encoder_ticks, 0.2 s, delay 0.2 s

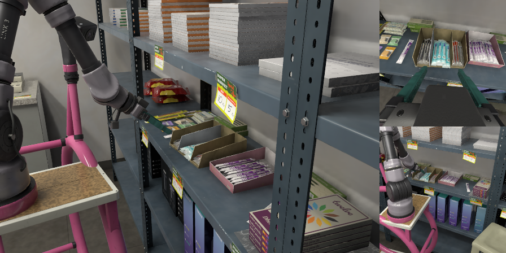R joints -142 24 -40 141 21 -30 21, 134 425 1081, 8 76 -65, 99 -10 0, 80. Camera 1140 -61 1493, -81 48 -35, 51 86 -1
427,2322,1597,3649,2282,1707,2289,80

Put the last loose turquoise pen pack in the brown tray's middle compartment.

424,2323,1595,3649,2286,1708,2287,80
